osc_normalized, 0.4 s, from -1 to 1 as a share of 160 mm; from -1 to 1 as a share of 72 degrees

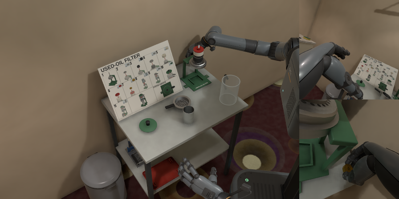R 516 -581 780, 0 -1 -100, 100 -2 0, 20, tips 17 30 123, 25 66 124, 6 66 124, -13 42 57. L 455 295 991, 23 -92 -31, -92 -10 -38, 96, tips 17 13 122, 29 -106 123, 6 -107 125, -18 -107 121. Base. Camera 478 924 1978, 15 -69 -71, -99 -16 -6

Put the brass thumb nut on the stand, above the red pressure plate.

[0.010, 0.010, 0.136, 0.000, 0.000, 0.000, 0.90, 0.000, 0.000, 0.000, 0.000, 0.000, 0.000, 0.000, 0.000, 0.000, 0.000, 0.000, 0.000, 0.000, 0.000, 0.000, 0.000, 0.000, 0.000, -1.00, 0.000, 0.000, 0.000, 0.000, 0.000, 0.000, 0.000, 0.000, 0.000, 0.000, 0.000, 0.000, 0.000, 0.000, 0.000]
